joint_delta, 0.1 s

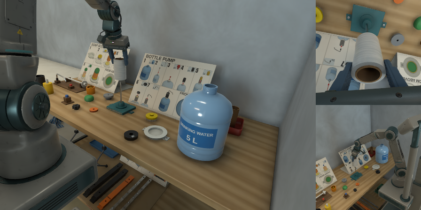R joints -36 12 -21 109 7 41 -6, 543 148 251, 32 9 -94, -30 96 0, 57. Torso joints 427. Base. Camera -71 -474 429, 76 49 -42, 56 -83 5

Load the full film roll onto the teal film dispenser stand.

R503507503509505484496494 B500500500
